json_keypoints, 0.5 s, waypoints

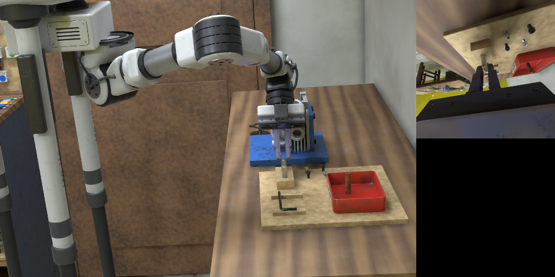R 637 -25 73, 1 -62 -79, 100 1 0, 12. Base. Camera 628 -1573 657, -10 94 -32, 99 8 -8
{"arm": {"points": [635.9, 48.8, 167.8, 620.6, -25.3, 73.3, 652.6, -24.8, 73.2]}, "base": [0.0, 0.0, 0.000]}

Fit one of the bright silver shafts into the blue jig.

{"arm": {"points": [636.3, 48.9, 172.6, 622.2, -25.2, 78.2, 651.2, -25.0, 78.1]}, "base": [-0.5, -0.2, 0.000]}
